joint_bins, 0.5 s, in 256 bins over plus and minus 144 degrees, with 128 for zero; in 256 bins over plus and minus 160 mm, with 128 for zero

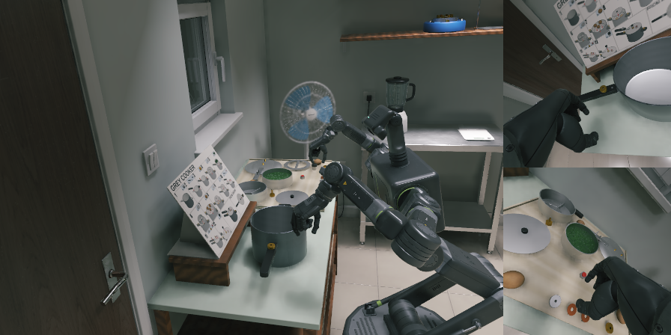R joints 136 120 -87 123 82 -94 16, 285 -537 124, -4 2 -100, 95 -30 -4, 23, tips 15 20 124, 15 73 125, 6 44 75, -10 40 66, -22 39 59. L joints 129 65 -86 123 83 -92 63, 459 264 204, 0 0 -100, -99 -12 0, 23, tips 15 -20 124, 15 -73 125, 7 -43 74, -10 -40 66, -21 -39 59. Torso joints 157. Base. Camera 604 1409 911, 1 -93 -38, -100 2 -7

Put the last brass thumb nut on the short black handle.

128 134 126 117 120 133 121 63 128 128 128 128 128 128 128 128 128 128 128 128 128 128 128 128 128 128 128 128 128 128 62 128 128 128 128 128 128 128 128 128 128 128 128 128 128 128 128 128 128 128
